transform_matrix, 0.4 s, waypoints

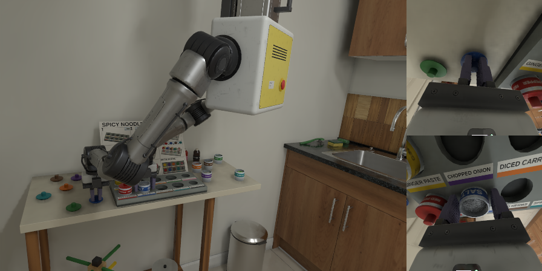R 379 113 43, 0 0 -100, -50 -87 0, 62. L 487 269 21, 0 0 -100, -50 -87 0, 14. Base. Camera -346 858 537, 50 -83 -24, -84 -53 8
right matrix: 0.865 -0.501 -0.001 0.379 -0.501 -0.865 -0.001 0.113 -0.001 0.001 -1.000 0.043; gripper: 0.062
left matrix: 0.866 -0.500 0.002 0.487 -0.500 -0.866 0.005 0.269 -0.001 -0.005 -1.000 0.021; gripper: 0.014
base: 0.000 0.000 0.000

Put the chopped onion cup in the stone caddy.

right matrix: 0.866 -0.501 0.000 0.363 -0.501 -0.866 0.000 0.074 0.000 0.000 -1.000 0.104; gripper: 0.068
left matrix: 0.866 -0.500 0.002 0.470 -0.500 -0.866 0.006 0.245 -0.001 -0.006 -1.000 0.093; gripper: 0.008
